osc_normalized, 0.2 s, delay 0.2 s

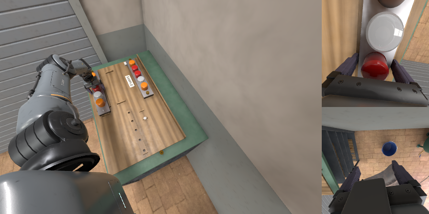R 363 -337 266, 0 0 -100, 0 -100 0, 94. L 113 837 35, 0 0 -100, -99 15 0, 94. Base. Head 55 61. Camera 197 54 831, 27 40 -87, 82 -57 0

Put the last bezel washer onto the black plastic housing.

[0.000, 0.000, 0.000, 0.000, 0.000, 0.000, -1.00, 0.016, -0.024, 0.243, 0.006, 0.001, -0.027, -0.15, 0.000, 0.000, 0.000, 0.000, 0.000]
